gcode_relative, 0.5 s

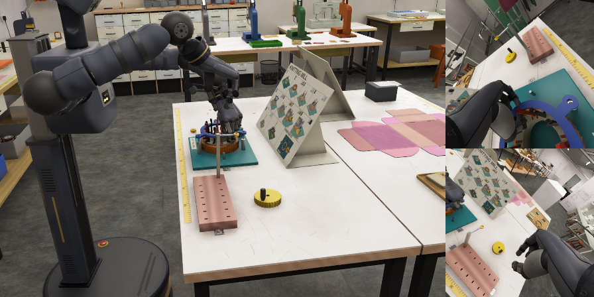R 546 -374 318, 0 0 -100, 91 42 0, 4, tips 15 33 125, 16 61 125, 6 43 74, -10 40 66, -21 39 59. L 540 -5 72, 1 3 -100, -42 91 3, 2, tips 17 -34 106, 18 -57 107, 7 -45 63, -10 -43 56, -22 -41 51. Base. Camera 597 -1322 629, -5 91 -41, 100 4 -3

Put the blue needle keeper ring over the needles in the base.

T1 G91 G1 X0.0 Y0.0 Z0.0 A0.0 B0.0 C0.0 S4.3
T2 G91 G1 X0.1 Y0.9 Z-7.2 A-0.3 B-0.4 C0.5 S0.0
